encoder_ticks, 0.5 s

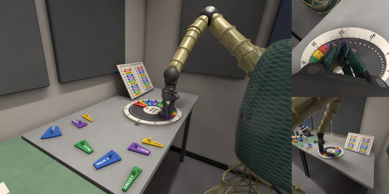R joints 137 29 31 133 -72 -44 -47, 531 -140 44, -1 1 -100, 86 51 0, 11. Torso joints 559. Camera 353 644 417, 36 -87 -33, -92 -40 5
3611,2381,2406,3558,1229,1553,1517,11,559

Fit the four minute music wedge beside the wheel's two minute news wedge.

3604,2376,2398,3559,1216,1565,1526,0,559
